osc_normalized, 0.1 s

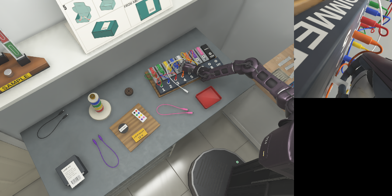R 616 -451 63, 55 -75 -38, 81 59 1, 0, tips 12 30 90, 15 47 93, 6 38 52, -9 36 47, -19 36 43. Base. Camera 480 380 1261, 19 -38 -91, -91 -42 -2

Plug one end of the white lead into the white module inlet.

[0.003, 0.005, 0.010, 0.000, 0.000, 0.000, 1.00, 0.000, 0.000, 0.000, 0.000, 0.000, 0.000, 0.000, 0.000, 0.000, 0.000, 0.000, 0.000, 0.000, 0.000, 0.000, 0.000, 0.000, 0.000]
